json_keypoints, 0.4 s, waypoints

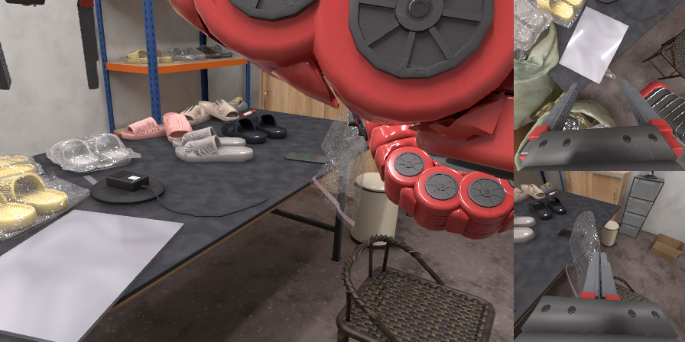R 545 -424 920, 37 -83 -41, -91 -40 0, 2. L 639 326 1109, 35 -23 -91, -60 -80 -3, 80. Camera 178 572 1165, 54 -77 -34, -82 -58 1
{"right": {"points": [501.1, -324.3, 969.6, 555.4, -419.8, 920.1, 535.4, -428.7, 920.0]}, "left": {"points": [596.2, 353.6, 1217.7, 608.8, 285.8, 1107.5, 668.5, 366.0, 1110.4]}}

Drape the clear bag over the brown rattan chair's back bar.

{"right": {"points": [440.9, -352.2, 909.1, 467.6, -457.5, 857.2, 447.8, -460.7, 857.3]}, "left": {"points": [596.5, 353.3, 1218.0, 609.2, 285.6, 1107.8, 668.9, 365.7, 1110.8]}}
